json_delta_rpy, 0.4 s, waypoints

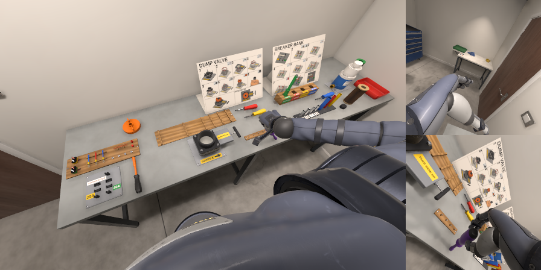R 391 -478 1018, 0 -50 -87, 100 0 0, 24, tips 15 26 124, 23 66 125, 6 65 125, -10 41 59, -22 41 54. L 398 403 1463, 74 40 -54, 48 -88 0, 96, tips 15 12 123, 21 -106 124, 4 -106 125, -13 -107 122, -28 -104 102. Base. Head -22 57. Camera 115 -27 1615, 50 -20 -84, -38 -92 0

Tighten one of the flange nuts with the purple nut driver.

{"right": {"position": {"x": 1.0, "y": -9.6, "z": 6.7}, "rotation": {"roll": -0.1, "pitch": 0.0, "yaw": -0.1}, "grip": 0.10, "thumb": {"thumb_x": 0.5, "thumb_y": 5.3, "thumb_z": -1.0}, "index": {"index_x": 0.3, "index_y": -2.4, "index_z": -0.2}, "middle": {"middle_x": -0.1, "middle_y": -1.0, "middle_z": -0.2}, "ring": {"ring_x": -0.1, "ring_y": 0.2, "ring_z": -0.1}, "little": {"little_x": 0.5, "little_y": -0.5, "little_z": 0.6}}, "left": {"position": {"x": 0.1, "y": 0.5, "z": -0.2}}, "head": {"pan": 0.1, "tilt": -0.1}}
